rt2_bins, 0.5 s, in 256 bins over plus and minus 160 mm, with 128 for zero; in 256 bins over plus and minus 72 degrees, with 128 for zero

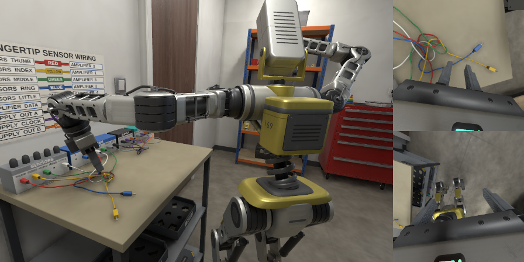R 290 -180 352, 0 0 -100, 0 -100 0, 110. L 25 611 104, 15 -27 -95, -88 -48 0, 30. Base. Camera -596 425 388, 94 -20 -27, -20 -98 4

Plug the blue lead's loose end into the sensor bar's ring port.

0 128 128 128 128 128 128 0 114 84 108 129 128 73 186 128 128 128
